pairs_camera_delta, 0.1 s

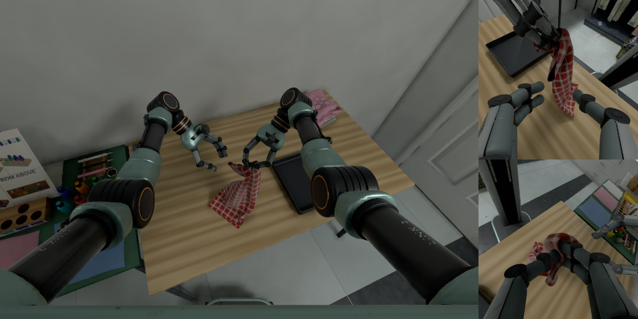R 35 19 729, -55 78 29, -82 -57 -5, 0, tips 0 -7 143, 12 7 145, -12 7 145. L -72 3 756, 63 65 42, -42 74 -52, 43, tips 0 31 146, 12 -29 147, -12 -30 147. Base. Head 0 54. Camera 1671, 0 -58 -81

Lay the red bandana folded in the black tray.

R: position x=+0 y=+0 z=+0 thumb thumb_x=+0 thumb_y=+7 thumb_z=-4 index index_x=+0 index_y=-6 index_z=-2 middle middle_x=+0 middle_y=-5 middle_z=-3 | L: position x=+13 y=-1 z=+0 rotation rx=-0.6 ry=+0.8 rz=-0.6 grip=-1 thumb thumb_x=+0 thumb_y=+0 thumb_z=+0 index index_x=+0 index_y=+1 index_z=+0 middle middle_x=+0 middle_y=+1 middle_z=+0 | base forward=+0 left=+0 turn_left=+0.0 | head pan=+0.0 tilt=-0.1
